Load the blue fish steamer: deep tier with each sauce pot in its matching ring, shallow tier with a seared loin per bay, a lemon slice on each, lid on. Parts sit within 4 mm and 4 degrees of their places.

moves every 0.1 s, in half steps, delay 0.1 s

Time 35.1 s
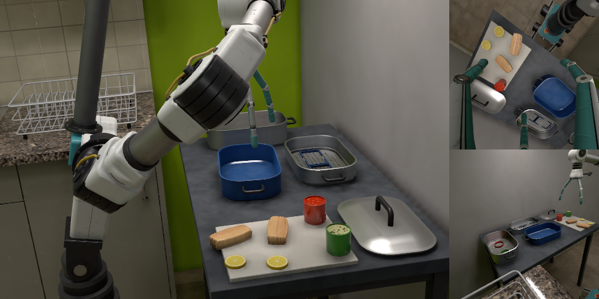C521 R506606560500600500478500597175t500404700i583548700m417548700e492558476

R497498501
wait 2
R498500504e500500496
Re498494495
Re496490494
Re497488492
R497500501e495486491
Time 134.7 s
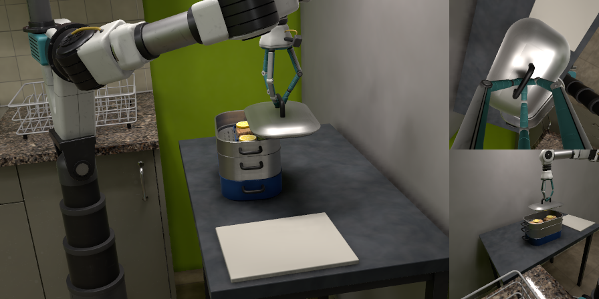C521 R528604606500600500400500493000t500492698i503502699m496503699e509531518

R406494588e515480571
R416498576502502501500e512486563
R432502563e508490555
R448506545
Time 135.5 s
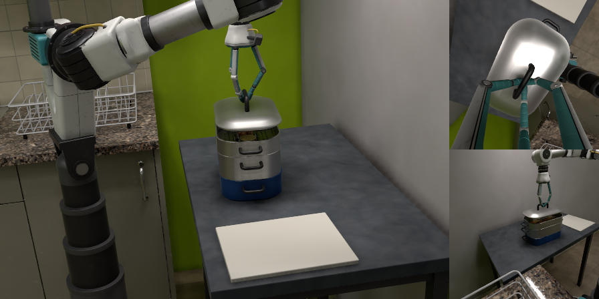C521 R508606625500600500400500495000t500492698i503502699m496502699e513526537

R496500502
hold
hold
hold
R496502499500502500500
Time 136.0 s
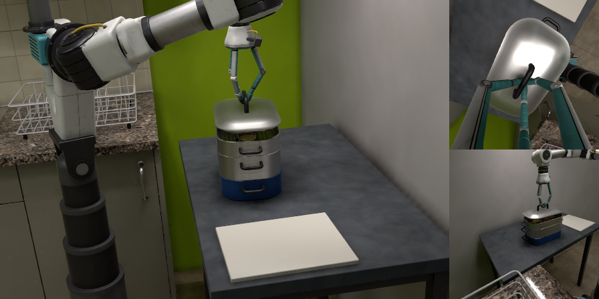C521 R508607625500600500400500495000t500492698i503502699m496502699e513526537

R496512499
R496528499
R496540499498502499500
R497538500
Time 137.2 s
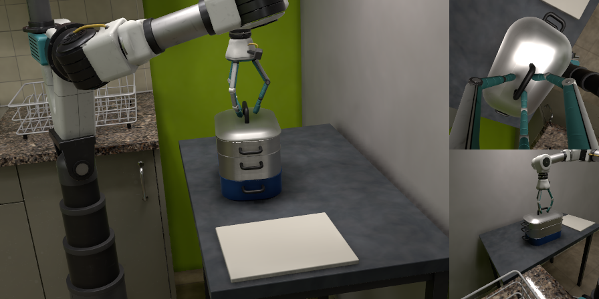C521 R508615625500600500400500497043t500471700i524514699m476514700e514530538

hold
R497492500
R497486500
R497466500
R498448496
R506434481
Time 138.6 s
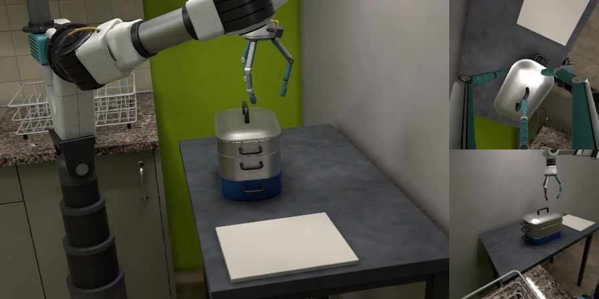C521 R521597601500600500400500497095t500446699i546527700m454527699e507529513

R543486413
R528498443
R515508468i501500500
R505510488
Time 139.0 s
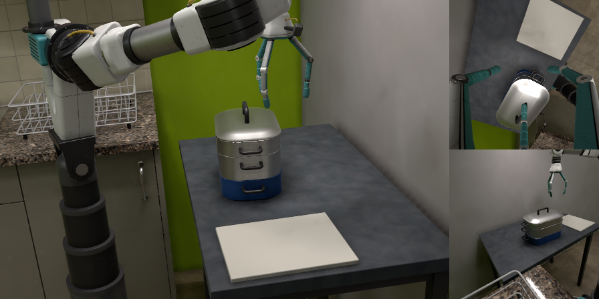C521 R530595585500600500400500497119t500434699i557533700m443533699e502533502

hold
hold
R496500502500500500500
hold
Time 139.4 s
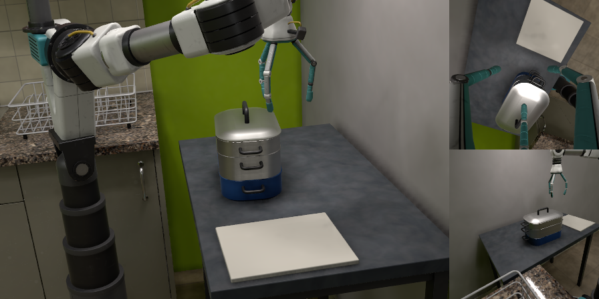C521 R531596583500600500400500497119t500434699i557533700m443533699e501534500

hold
hold
hold
hold
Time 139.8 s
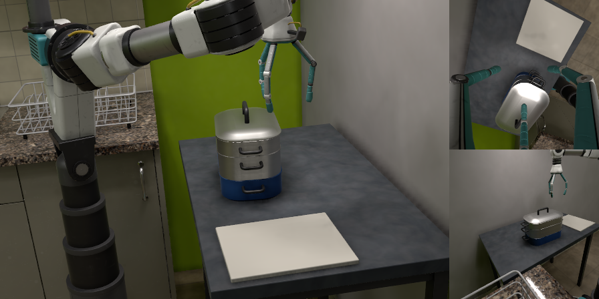C521 R531596583500600500400500497119t500434699i557533700m443533699e501534500

hold
hold
hold
hold
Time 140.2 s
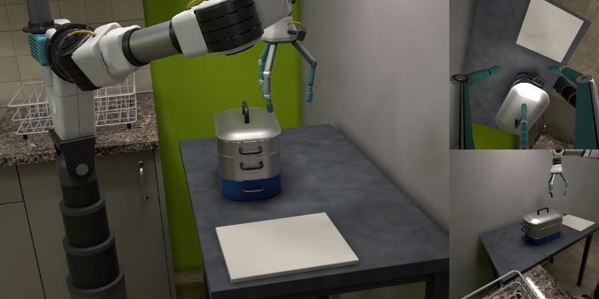C521 R531596583500600500400500497119t500434699i557533700m443533699e501534500

hold
hold
hold
hold
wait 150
done
